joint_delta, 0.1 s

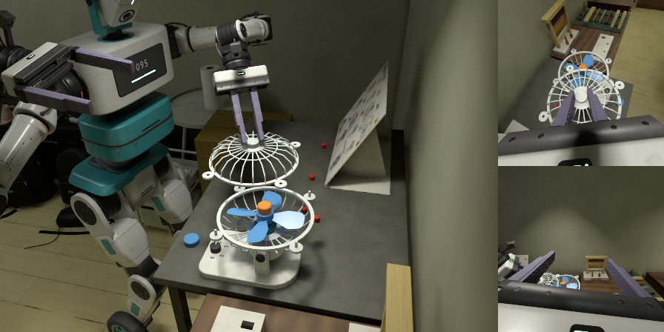R joints 31 62 39 137 -101 88 32, 414 -350 501, 96 22 -15, 20 -97 -14, 128. L joints 98 18 -79 93 -101 71 33, 542 -75 282, 42 -43 -80, -71 -70 0, 31. Torso joints 348. Base. Camera 1002 -828 773, -45 71 -54, 86 50 -6

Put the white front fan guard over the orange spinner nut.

R500500500500501500500500 L490449488441479480493469
